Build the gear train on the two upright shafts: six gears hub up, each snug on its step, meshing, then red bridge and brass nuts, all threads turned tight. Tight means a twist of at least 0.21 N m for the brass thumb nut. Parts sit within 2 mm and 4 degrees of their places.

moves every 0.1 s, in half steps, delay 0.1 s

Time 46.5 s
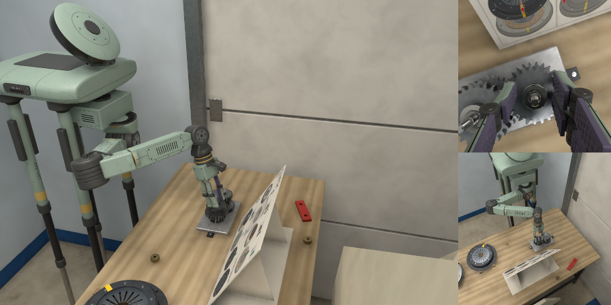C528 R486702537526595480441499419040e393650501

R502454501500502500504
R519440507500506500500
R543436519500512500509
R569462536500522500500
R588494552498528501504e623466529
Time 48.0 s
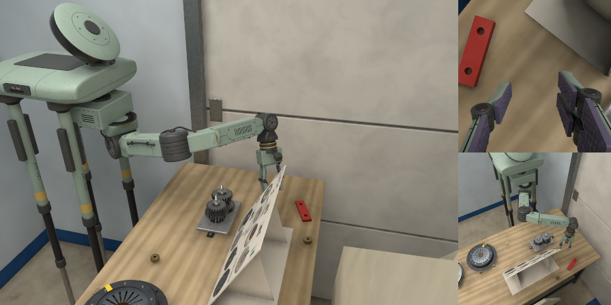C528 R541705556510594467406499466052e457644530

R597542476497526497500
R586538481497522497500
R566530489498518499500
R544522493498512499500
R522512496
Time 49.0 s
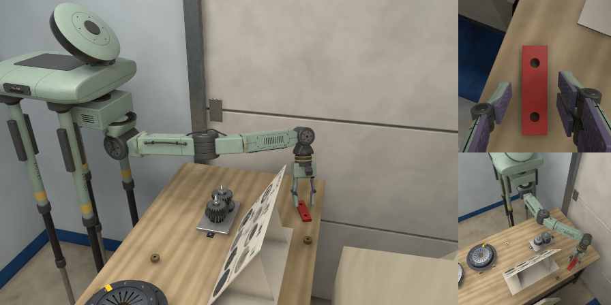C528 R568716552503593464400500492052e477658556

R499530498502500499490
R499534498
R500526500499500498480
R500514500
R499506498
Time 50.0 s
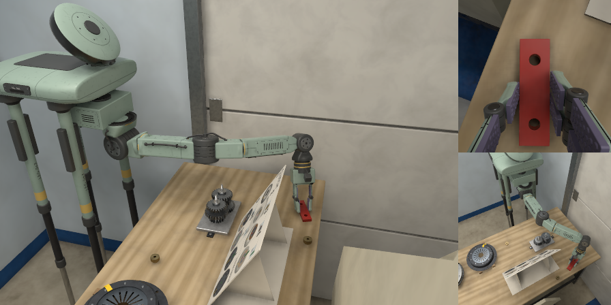C528 R568723551503593465400500492034e477660555

R453414511500508500500
R425426522501512502500
R403446532501514502500
R396458536501516502500
R394462535501516502500
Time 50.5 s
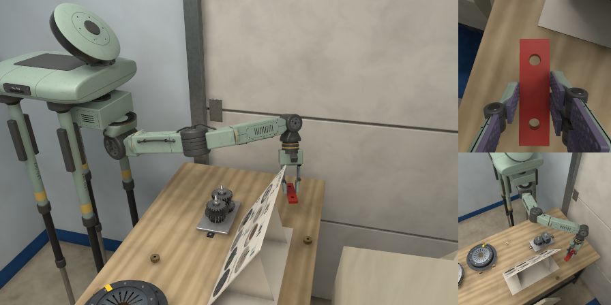C528 R552703556501593464400501499033e468647543

R393462527501516502500
R392462515501518502500e444472452
R393464498503518503500e440476451
R394468481503516503500
R392474467501514502500
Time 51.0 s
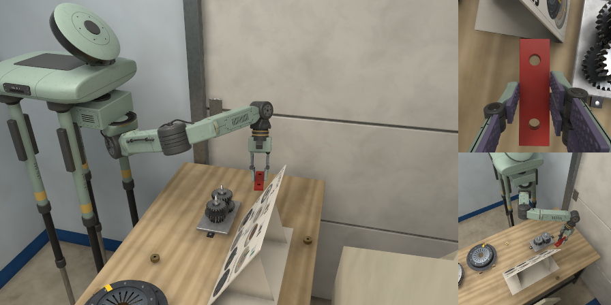C528 R523693560497593465401502514033e452637529

R393484456501514502500
R396496451501512502500
R401504454501510502500
R422504468501508502500
R449502483501506502500
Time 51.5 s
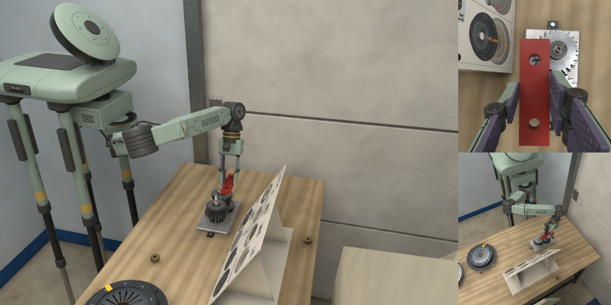C528 R495690549493594465403502525033e428632515

R476502495
hold
hold
hold
R499510498e503512497
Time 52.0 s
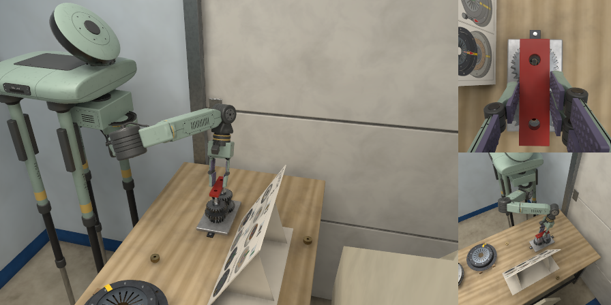C528 R488690547491594466404501528033e422632512

R499522498
R502524499
R502520499
R500512500
hold
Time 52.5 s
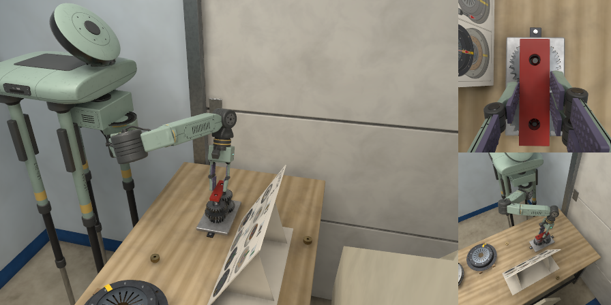C528 R488695546491594466404501528033e423635511

hold
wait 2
R501502502
R499506502
R498512501
R500514500
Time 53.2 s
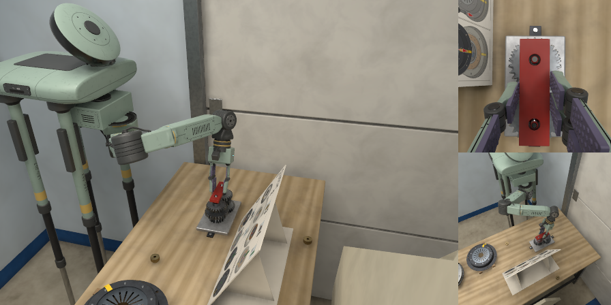C528 R488696547491594466404501528033e423635511

R500514500
R500508500
R500502500
hold
hold
R500502500500500500513
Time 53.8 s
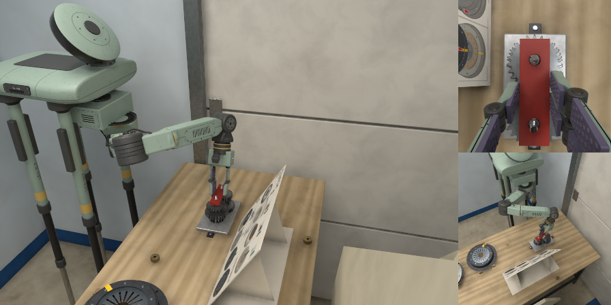C528 R488699547491594466404501528033e423636511

hold
hold
hold
hold
hold
R500486500
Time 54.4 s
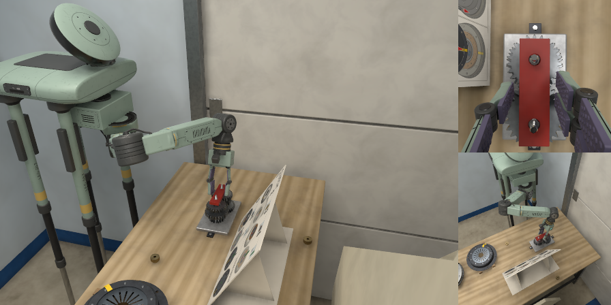C528 R488699547491594466404501528047e423636511

R500464500
R514450506496500501500
R541450519492496502500
R570466532488492503500
R588490539485492504500
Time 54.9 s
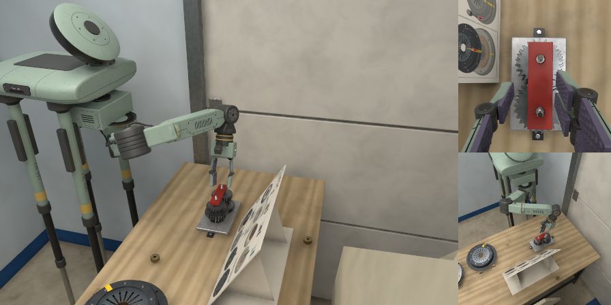C528 R492690548491593463404501527047e427631515

R599506540483490505500
R602512535483490505500e603516568
R602518522482490503500
R604526507484490503500
R601532489485490500500
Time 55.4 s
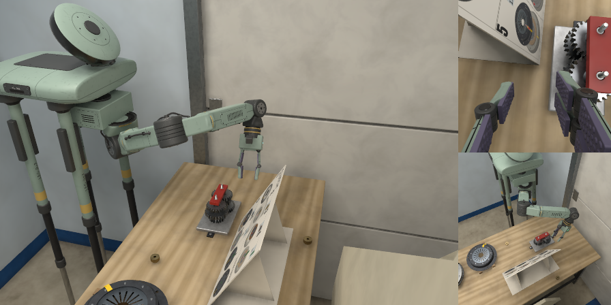C528 R518690558490585449402499518047e454633533

R599538473485490500500
R593542463485490500500
R593544454487490500500
R588542452489490499500
R585542448489492497500
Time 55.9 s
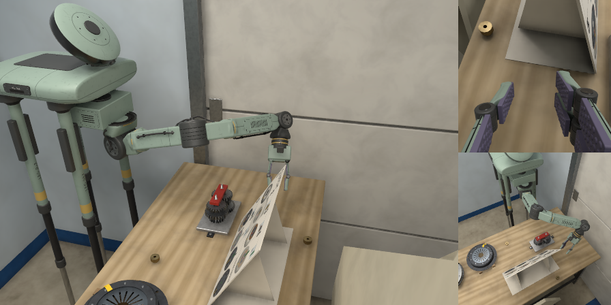C528 R545700551492578438401498511047e470643548

R577542442489492497500
R563540436491492498500
R543534427493494498500
R525528422
R512526419498496499500
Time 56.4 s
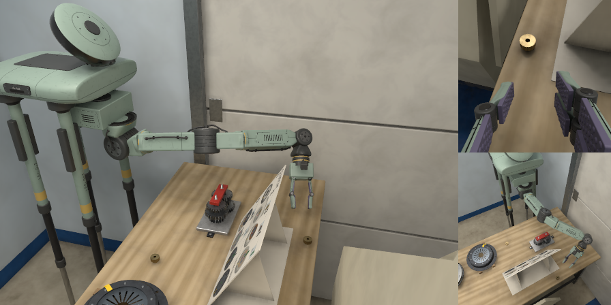C528 R563711535496573432400499505047e478656559

R502522420
R497518432
R495512445
R496508466
R497504484
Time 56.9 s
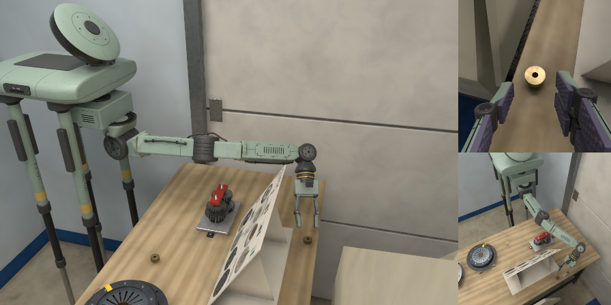C528 R564716517497572431400500504047e477660554

hold
hold
hold
R502510491
R501520481500502500495
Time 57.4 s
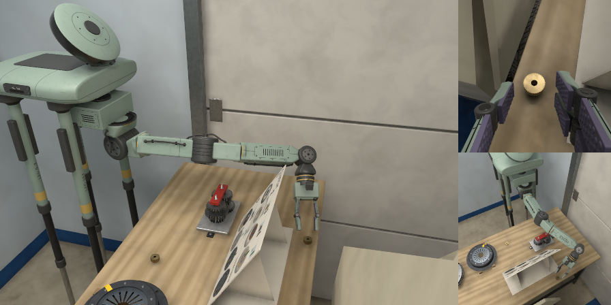C528 R564716514497572431400500504047e476661553

R500526477
R498522480498500501493
R499518484
R501512489
R501506496
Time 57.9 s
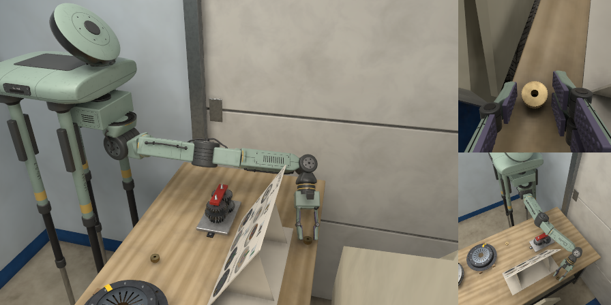C528 R564722509496572430400499505040e477665553

hold
R499500498499500498485
hold
hold
hold
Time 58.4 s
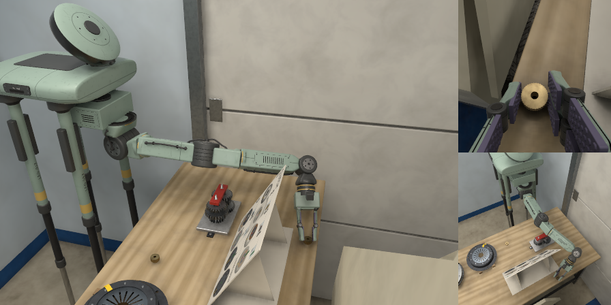C528 R564722509497571430400500505030e477665552

hold
R500502500502500499495
hold
hold
R501490516
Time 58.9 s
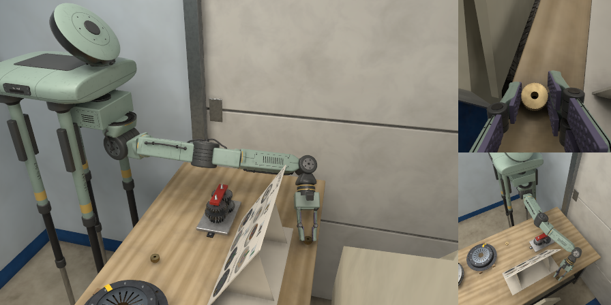C528 R564722509497572431400500505029e476665552

R504480534498500501500
R505474555
R506480571500500500500
R505482582
R502482585
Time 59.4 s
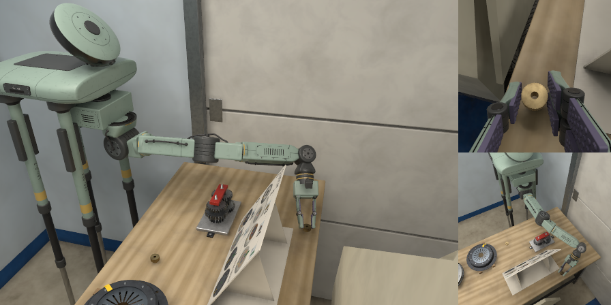C528 R565718522498571430400501504029e477662555

R491478584500498500500
R478472581
R456462571500496500500
R437456562501494502500
R424454547501492502500
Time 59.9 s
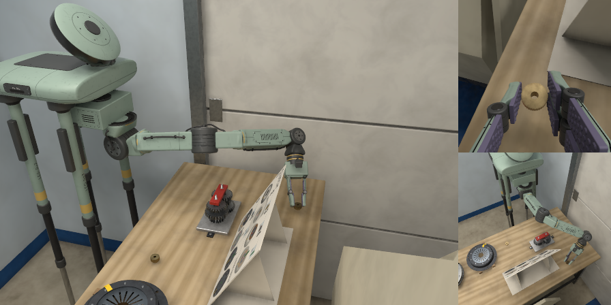C528 R558710544501571430400501500029e476653555

R417452543501492502500
R414452540502492501500
R416452539501494502500
R413454538501492502500
R411458532501492502500
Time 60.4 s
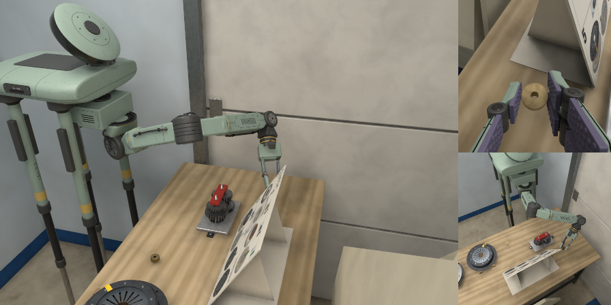C528 R535697556507571430400501492029e464636543

R405464523501490502500
R400470513501490502500
R396480501501488504500e437480449
R397488490501488504500e437504439
R404496484501488502500e434504444
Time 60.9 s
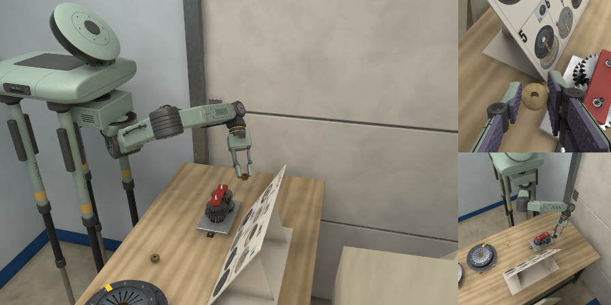C528 R509689560515571432402501480029e449626533

R415500481500490500500
R433504486501492502500
R455508490501494502500
R478506496
hold
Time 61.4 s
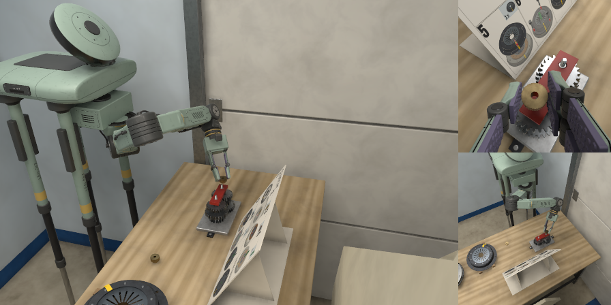C528 R491690556521571433404501471029e433625522

hold
hold
R499502496
R498506494
R499510496
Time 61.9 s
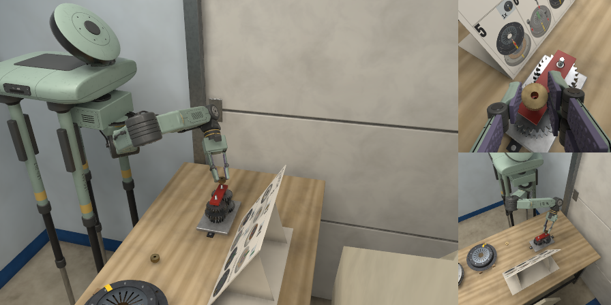C528 R490690556520572433404501472029e433625521

R499510498
R500510500
R500512500
R500512500
R500512500
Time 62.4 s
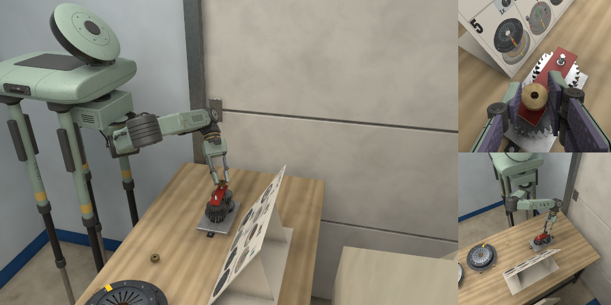C528 R490693555520572433404501472029e433627521

R500508500
hold
hold
R500502500500500500516
hold
hold
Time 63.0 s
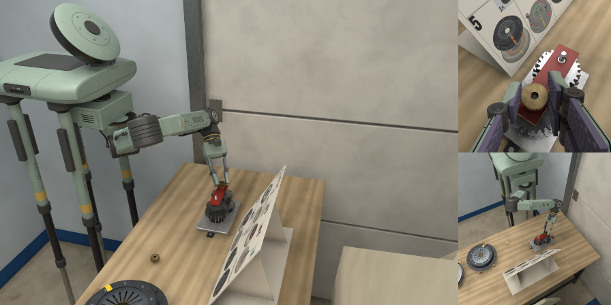C528 R490694555520572433404501472029e434627521

hold
hold
hold
R500500500505498503500
R499498498517494508500
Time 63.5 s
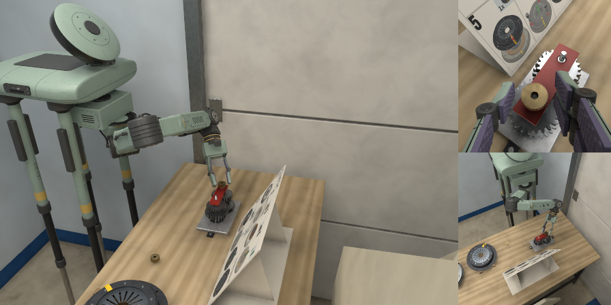C528 R490694555520572433404501472045e434627521

R501498498528486511500
R501500496535474513500
R499502496539458518500
R499502498540444524500
R501502498537430529500e448580457
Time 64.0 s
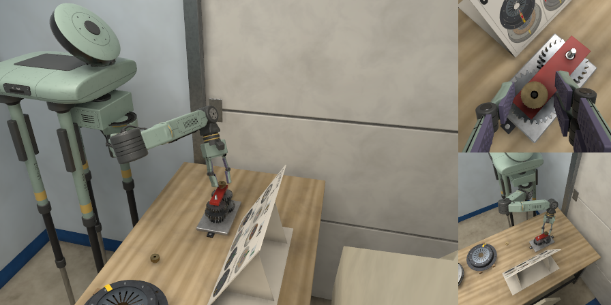C528 R490694555521588458412499453045e420636510

R501504498532416532500
R501506498524408533497
R502506499515402531500e514524498
R502504499508394527500e520500505
R500502500501394518500e515478508
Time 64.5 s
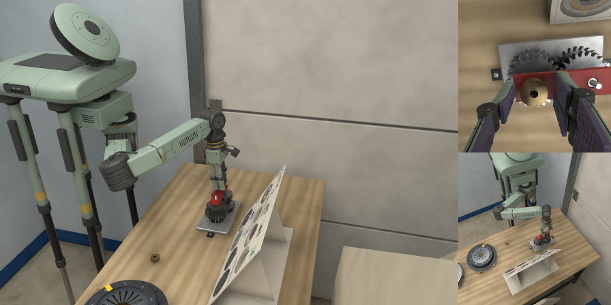C528 R490695554508600497473499404042e414652503

R500500500501392510500e510486505
R500500500499394502500e501484504
R500500500500394500500
R500500500500398500500e502504499
R500500500500398500500e499492502
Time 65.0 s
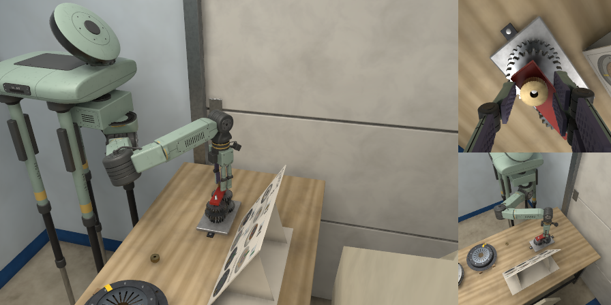C528 R490695554500600500567500425042e417649504

R500500500500396500500
R500500500500398500500e500500500
R500502500500396500500e498494501
R500500500500396500500
R500500500502396499500e498498501
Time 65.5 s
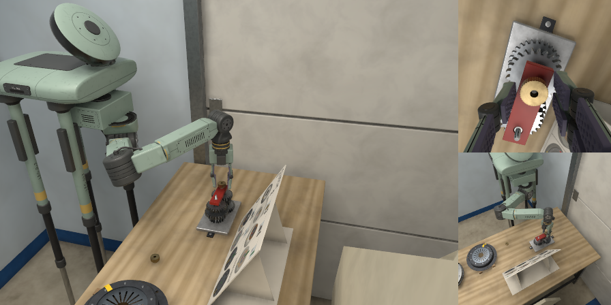C528 R491696554500600499600500502042e417649504

R500500500500398500500
R500498500500398500500e500500500
R500500500501396502500e501494502
R499500498500396500500
R500500500500396500500
